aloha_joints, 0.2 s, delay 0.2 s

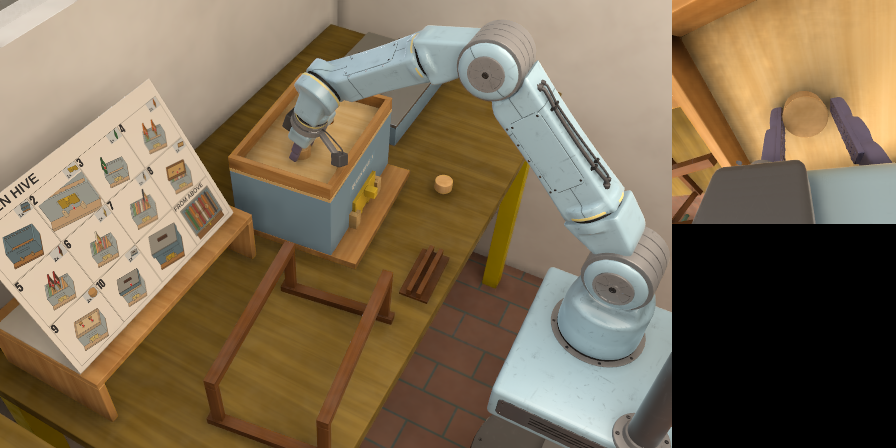R joints 4 38 7 84 -20 44 -4, 699 -3 191, 34 -1 -94, -3 -100 0, 45. Torso joints 466. Camera 94 917 1125, 34 -61 -72, -87 -49 0
[0.078, 0.668, 0.123, 1.472, -0.344, 0.775, -0.068, 0.62, 0.466]

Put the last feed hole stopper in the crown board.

[0.081, 0.666, 0.128, 1.463, -0.343, 0.794, -0.078, 0.69, 0.466]
